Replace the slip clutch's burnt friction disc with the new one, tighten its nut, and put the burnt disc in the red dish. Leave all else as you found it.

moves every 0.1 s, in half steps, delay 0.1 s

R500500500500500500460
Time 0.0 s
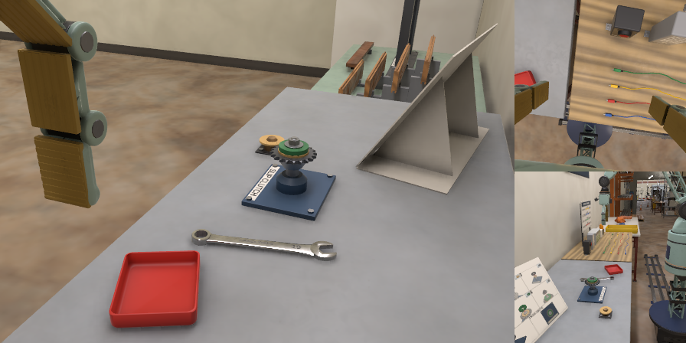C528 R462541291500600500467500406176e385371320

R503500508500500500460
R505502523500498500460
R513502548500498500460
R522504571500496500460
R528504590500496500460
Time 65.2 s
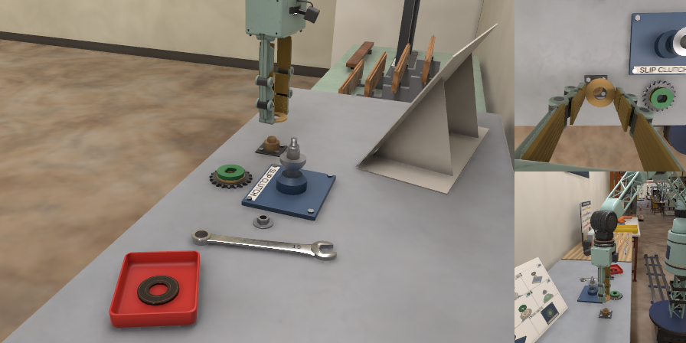C528 R508586494501600501451501413056e426438434

R514458413
R517470405
R517476403
R517478403
R515478405
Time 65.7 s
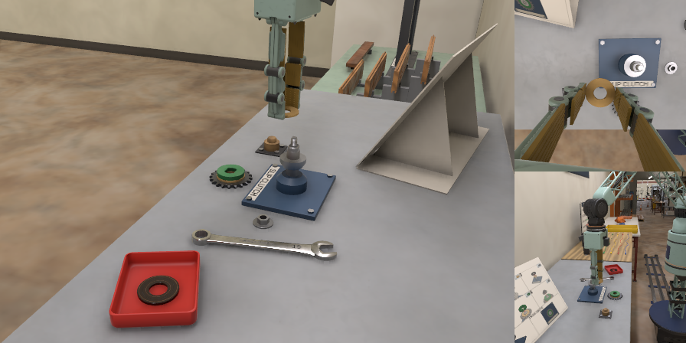C528 R512578472500600501451501413056e428428422

R514482411
R513500427
R510520447
R505530470
R501526488
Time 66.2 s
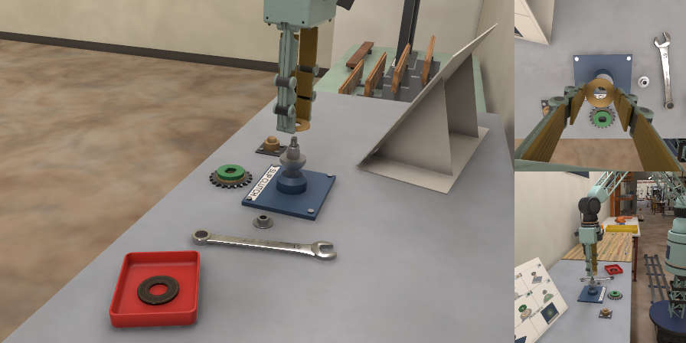C528 R515578453499600501451501413056e430422410

R500516498
R500508500
hold
hold
hold
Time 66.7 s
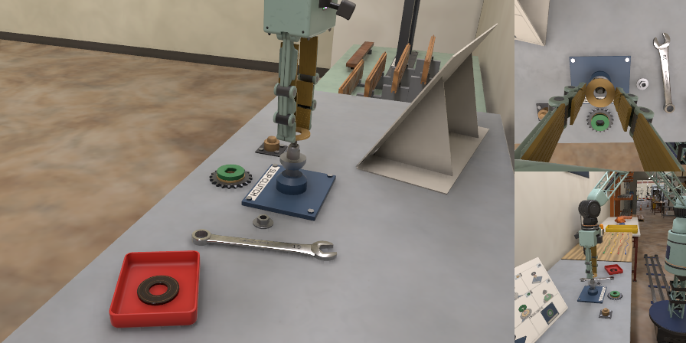C528 R515581452500600500451500413056e432424410

R500504500
R500508500
R500512500
R500512500
R500510500
R500510500
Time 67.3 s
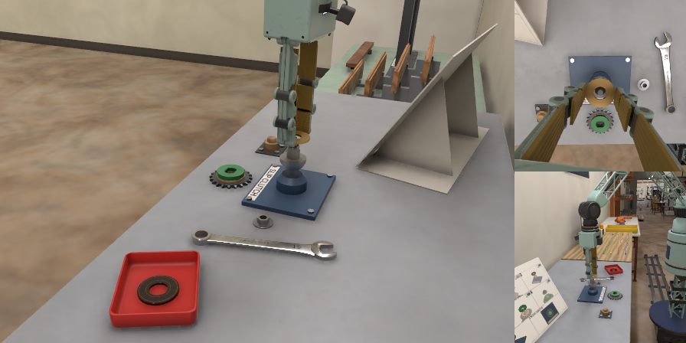C528 R515583452500600500451500413056e432425410

R500510500
R500510500
R500510500
R500510500
R500512500
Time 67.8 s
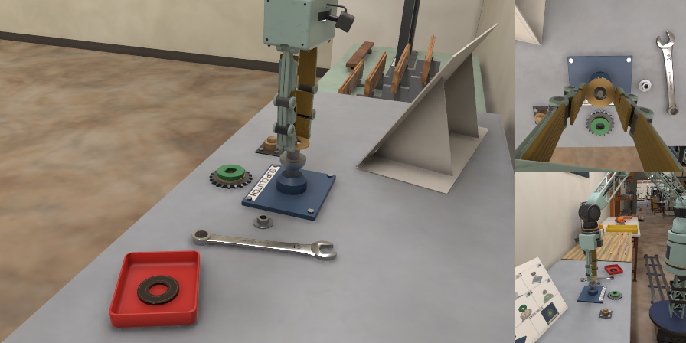C528 R515585452500600500451500413056e433427411

R500512500
R500510500
R500510500
R500510500
R500512500
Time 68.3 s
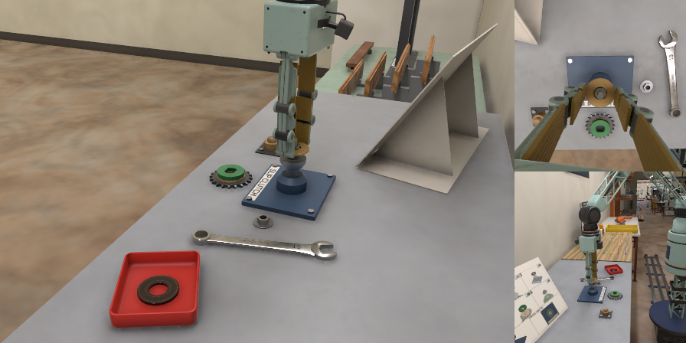C528 R515589452500600500451500413056e434429411

R500512500
R500510500
R500510500
R500510500
R500510500
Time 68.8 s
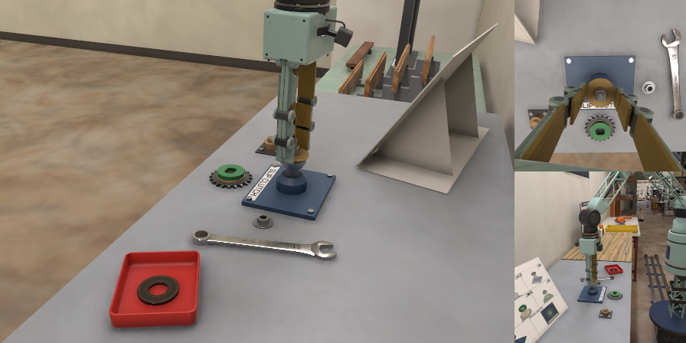C528 R515591452500600500451500413056e435430412

R500506500
R500500500
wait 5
R500500500500500500516
hold
hold
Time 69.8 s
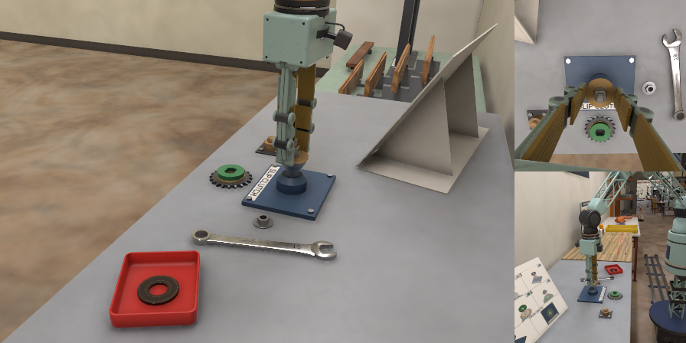C528 R515592452500600500451500413056e435431412

hold
hold
hold
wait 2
R500488500
R500472500
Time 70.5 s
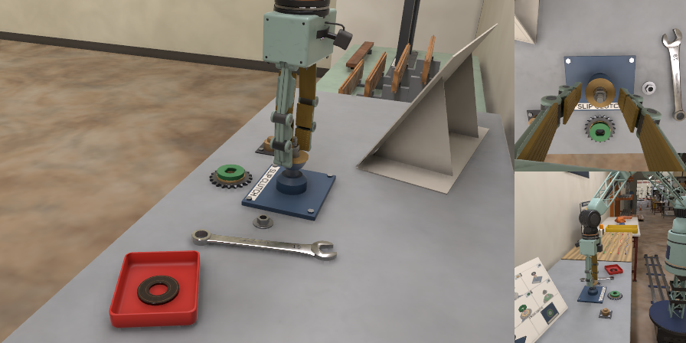C528 R515592452500600500451500413072e435431412

R500448500
R498434500500500500532
R492436503
R483454506
R468492514
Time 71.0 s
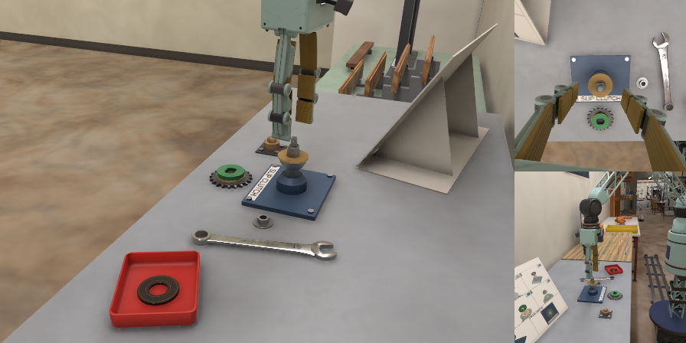C528 R514578452501600501451501413091e430422410

R454524519
R437550525
R430562528
R426566530
R426566530
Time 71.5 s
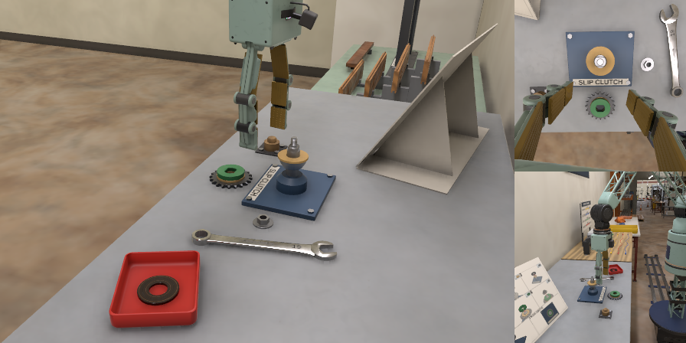C528 R498589459500600500451500413104e425421417

R430564526
R443558524
R464548514
R483534506
R496518500
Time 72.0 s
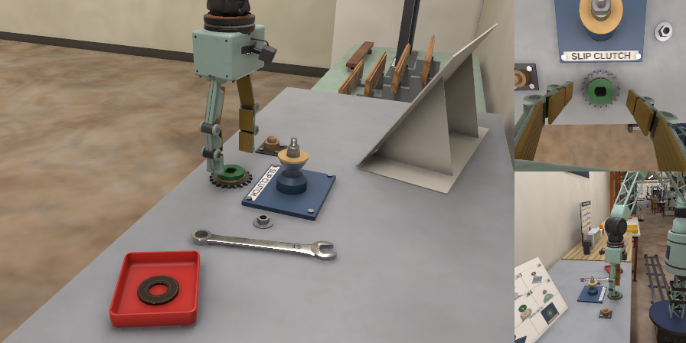C528 R486603464501600500451500413104e424424424

hold
hold
hold
R500510500
R500518500
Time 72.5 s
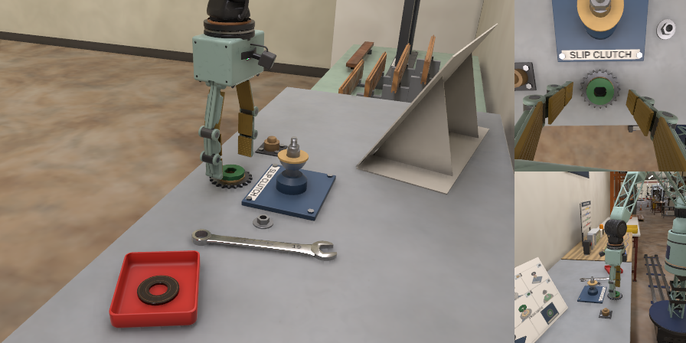C528 R485605463500600500451500413104e425426424

R502526500
R500526500
R500524500
R500520500
hold
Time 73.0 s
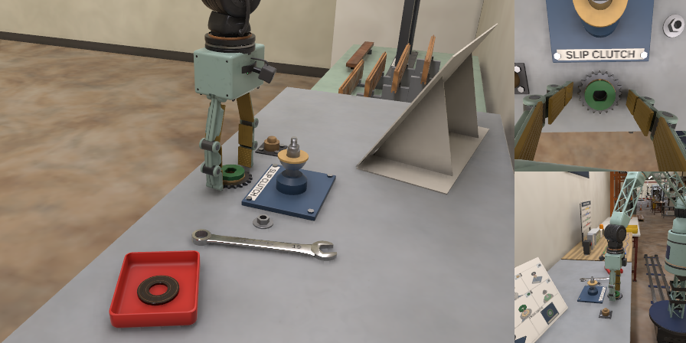C528 R485611463500600500451500413104e427431426

hold
hold
R500500500500500500472
hold
hold
hold
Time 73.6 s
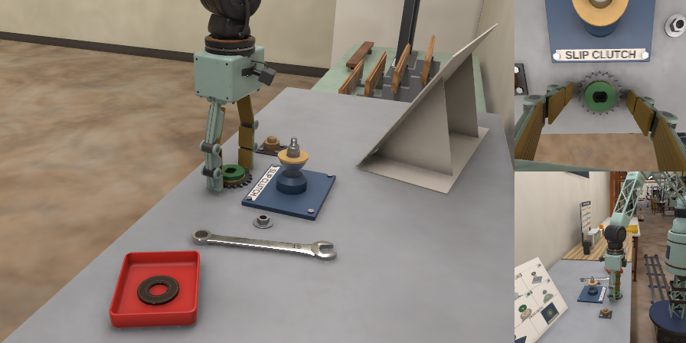C528 R485611463500600500451500413101e427431426

hold
hold
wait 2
R500492500
R500482502
R500464502
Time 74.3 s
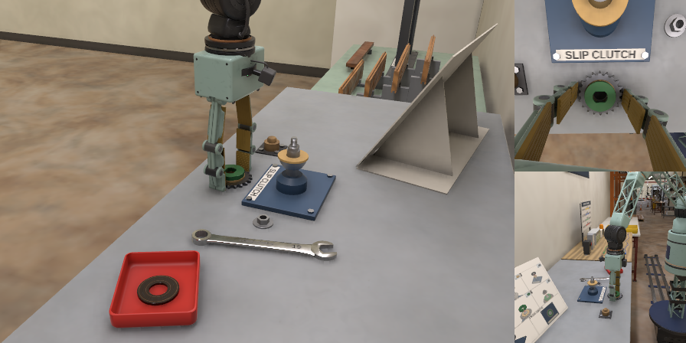C528 R485611463500600500451500413086e427431425

R500450500
R500434498
R502428498
R506424497
R515430496
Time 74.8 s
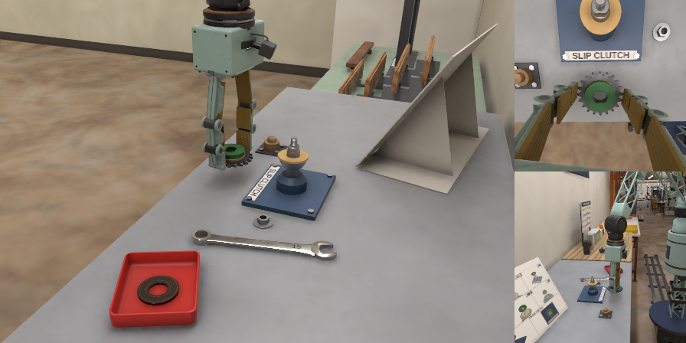C528 R486597463500600500451500413086e422421422

R525434491
R536440486
R548450482500502500500
R557464476
R563476475
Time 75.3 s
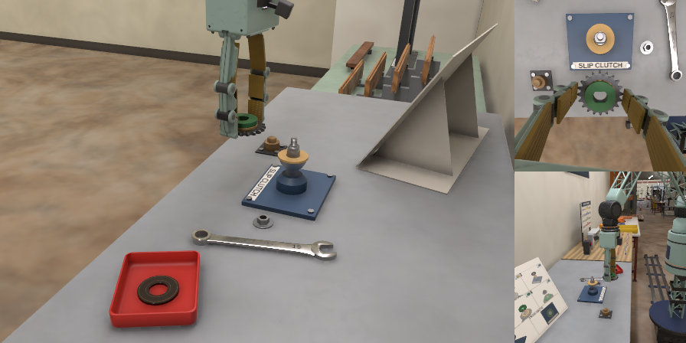C528 R495580460500600500451500413086e422415415

R565486475
R565494475
R563496475
R553502478
R538510484500502498500
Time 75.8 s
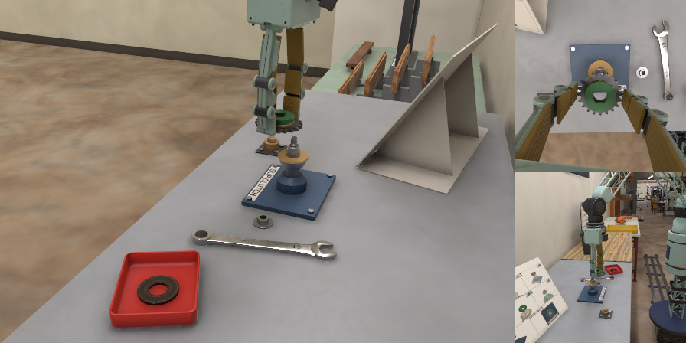C528 R510578454499600500451499413086e428420411

R521514492
R508514497
hold
hold
R498496500
